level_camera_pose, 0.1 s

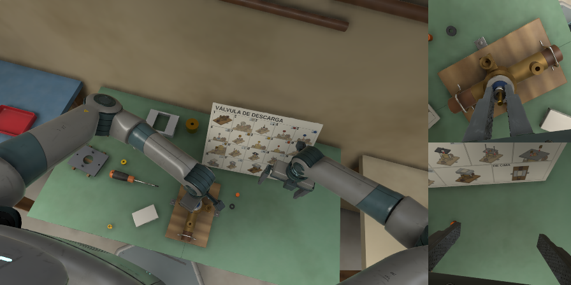R 327 888 267, 0 100 0, 93 0 -37, 128. L 26 930 219, 0 100 0, -55 0 -84, 19. Base. Camera 1037, 9 89 45, 100 -10 0
R582722317500600500593500463128 L507733305500600500445500416019 B500500500

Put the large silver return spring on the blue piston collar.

L507734305500600500445500416000
